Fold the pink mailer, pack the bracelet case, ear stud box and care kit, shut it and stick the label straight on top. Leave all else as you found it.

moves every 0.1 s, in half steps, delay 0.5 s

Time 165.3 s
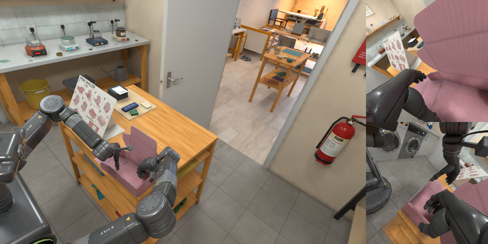C537 R480714412500600500410500543034t515522625i522572625m504571625r487572622l473574609e498648330 L437712440507600506520505402096t515512623i521395624m504394625r487393622l472396602e369645445

L494538489
L488528483
L485514480
L482506479
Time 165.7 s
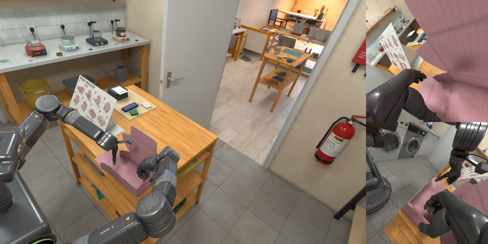C537 R480714412500600500410500543034t515522625i522572625m504571625r487572622l473574609e498648330 L432718449499600500522500403096t515512623i521395624m504394625r487393622l472396602e366649448

L482500479
L484498478e496492499
L488496483
L492494488
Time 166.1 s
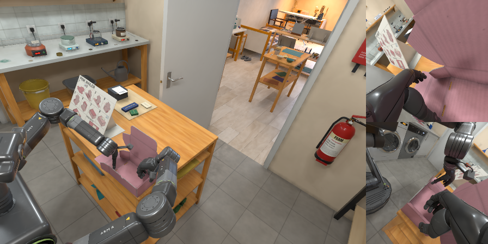C537 R480714412500600500410500543034t515522625i522572625m504571625r487572622l473574609e498648330 L430726447499600500522500403096t515512623i521395624m504394625r487393622l472396602e367653449

L497496499
L505494507
L508476512
L510456509
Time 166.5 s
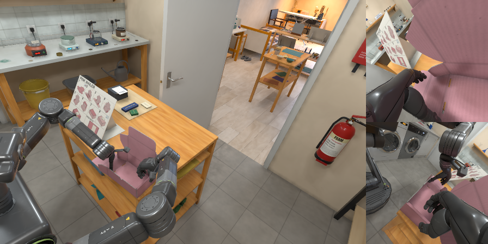C537 R480714412500600500410500543034t515522625i522572625m504571625r487572622l473574609e498648330 L427726443499600500522500403096t515512623i521395624m504394625r487393622l472396602e366652449

L503440503
L496442495
L493458492
hold
